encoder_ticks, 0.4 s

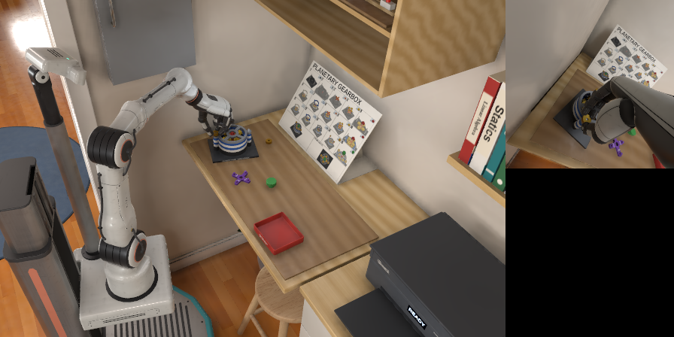R joints -58 2 100 -49 65 43, 428 443 109, 0 2 -100, 98 20 0, 14, tips 18 47 176, 34 81 178, 9 83 178, -14 61 80, -31 60 72. Torso joints 269. Base. Camera 215 -1037 1245, 18 73 -67, 97 -23 1
1386,2066,3182,1488,2783,2532,14,18,47,176,34,81,178,9,83,178,-14,61,80,-31,60,72,269,0,0,2048

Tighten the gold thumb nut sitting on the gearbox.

1371,2079,3168,1443,2831,2590,0,27,64,171,32,73,175,8,74,174,-14,61,80,-30,59,72,269,0,0,2048
